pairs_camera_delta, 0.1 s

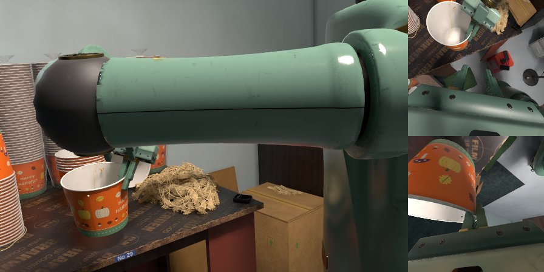R -203 122 947, -27 92 -28, 96 23 -16, 5. L -172 37 773, 7 67 74, 100 -5 -4, 38. Camera 467, -6 -98 -20

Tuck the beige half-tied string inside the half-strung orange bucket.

R: position x=-42 y=+9 z=+19 rotation rx=-4.0 ry=+6.3 rz=+2.9 grip=-4 | L: position x=+0 y=+0 z=+0 rotation rx=+0.1 ry=+0.0 rz=+0.0 grip=+1
